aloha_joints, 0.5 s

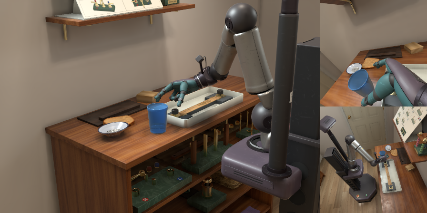R joints -35 18 -61 126 -87 -69 119, 461 72 110, 2 82 -57, 100 -2 0, 96, tips 15 -12 123, 24 104 125, 6 106 126, -10 40 66, -21 39 59. Torso joints 506. Base. Camera -575 1205 642, 65 -68 -34, -73 -68 -3
[-0.608, 0.308, -1.069, 2.205, -1.518, -1.210, 2.070, 1.00, 0.015, -0.012, 0.123, 0.024, 0.104, 0.125, 0.006, 0.106, 0.126, -0.010, 0.040, 0.066, -0.021, 0.039, 0.059, 0.506, 0.000, 0.000, 0.000]

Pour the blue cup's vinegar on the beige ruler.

[-0.649, 0.339, -1.015, 2.252, -1.412, -1.163, 2.008, 0.92, 0.015, -0.005, 0.125, 0.024, 0.099, 0.126, 0.006, 0.100, 0.126, -0.010, 0.040, 0.065, -0.021, 0.039, 0.059, 0.506, 0.000, 0.000, 0.000]
